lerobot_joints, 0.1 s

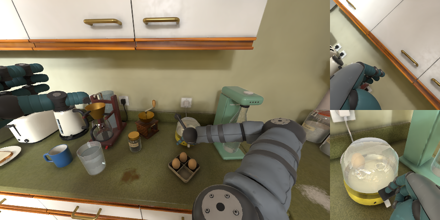R joints 62 114 -84 122 -141 69 -30, 291 -555 99, 51 -15 -85, -34 -94 -4, 54, tips 15 -1 124, 15 93 125, 6 44 74, -10 40 67, -21 39 60. L joints 88 16 -45 134 31 -76 142, 323 -120 509, 8 -100 4, -98 -8 -20, 96, tips 15 12 123, 21 -106 124, 4 -106 125, -13 -107 122, -28 -104 102. Torso joints 786. Camera 102 -77 548, 50 -74 -45, -83 -56 0
{"right_j1.pos": 61.8, "right_j2.pos": 113.9, "right_j3.pos": -84.4, "right_j4.pos": 122.3, "right_j5.pos": -140.7, "right_j6.pos": 69.3, "right_j7.pos": -29.8, "right_grip.pos": 56, "right_thumb_x.pos": 15.4, "right_thumb_y.pos": -0.6, "right_thumb_z.pos": 124.4, "right_index_x.pos": 15.3, "right_index_y.pos": 92.9, "right_index_z.pos": 125.4, "right_middle_x.pos": 6.0, "right_middle_y.pos": 43.8, "right_middle_z.pos": 74.2, "right_ring_x.pos": -9.7, "right_ring_y.pos": 40.2, "right_ring_z.pos": 66.6, "right_little_x.pos": -20.8, "right_little_y.pos": 39.0, "right_little_z.pos": 59.7, "left_j1.pos": 88.3, "left_j2.pos": 15.6, "left_j3.pos": -45.2, "left_j4.pos": 134.2, "left_j5.pos": 31.2, "left_j6.pos": -75.5, "left_j7.pos": 141.9, "left_grip.pos": 100, "left_thumb_x.pos": 15.0, "left_thumb_y.pos": 12.0, "left_thumb_z.pos": 123.1, "left_index_x.pos": 21.1, "left_index_y.pos": -105.6, "left_index_z.pos": 124.2, "left_middle_x.pos": 4.0, "left_middle_y.pos": -106.2, "left_middle_z.pos": 125.3, "left_ring_x.pos": -12.6, "left_ring_y.pos": -106.9, "left_ring_z.pos": 121.5, "left_little_x.pos": -28.2, "left_little_y.pos": -104.4, "left_little_z.pos": 102.2, "t1.pos": 785.8}

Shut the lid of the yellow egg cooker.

{"right_j1.pos": 62.2, "right_j2.pos": 114.3, "right_j3.pos": -84.5, "right_j4.pos": 121.9, "right_j5.pos": -139.7, "right_j6.pos": 68.4, "right_j7.pos": -29.5, "right_grip.pos": 57, "right_thumb_x.pos": 15.3, "right_thumb_y.pos": -0.8, "right_thumb_z.pos": 124.4, "right_index_x.pos": 14.2, "right_index_y.pos": 94.1, "right_index_z.pos": 124.8, "right_middle_x.pos": 6.0, "right_middle_y.pos": 43.8, "right_middle_z.pos": 73.6, "right_ring_x.pos": -10.1, "right_ring_y.pos": 40.3, "right_ring_z.pos": 66.9, "right_little_x.pos": -20.5, "right_little_y.pos": 39.0, "right_little_z.pos": 59.7, "left_j1.pos": 88.4, "left_j2.pos": 15.6, "left_j3.pos": -45.2, "left_j4.pos": 134.2, "left_j5.pos": 31.2, "left_j6.pos": -75.5, "left_j7.pos": 141.9, "left_grip.pos": 100, "left_thumb_x.pos": 15.0, "left_thumb_y.pos": 11.9, "left_thumb_z.pos": 123.1, "left_index_x.pos": 21.1, "left_index_y.pos": -105.6, "left_index_z.pos": 124.2, "left_middle_x.pos": 4.0, "left_middle_y.pos": -106.2, "left_middle_z.pos": 125.3, "left_ring_x.pos": -12.6, "left_ring_y.pos": -106.9, "left_ring_z.pos": 121.5, "left_little_x.pos": -28.2, "left_little_y.pos": -104.4, "left_little_z.pos": 102.2, "t1.pos": 785.6}
